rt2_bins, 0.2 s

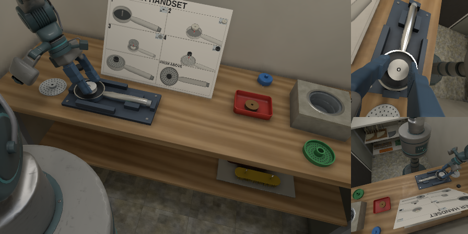R 495 -5 54, -19 -44 -88, -96 25 9, 46. Base. Camera -133 -234 642, 67 -7 -74, -1 -100 9

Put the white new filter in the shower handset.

0 129 128 119 128 128 128 146 128 128 128
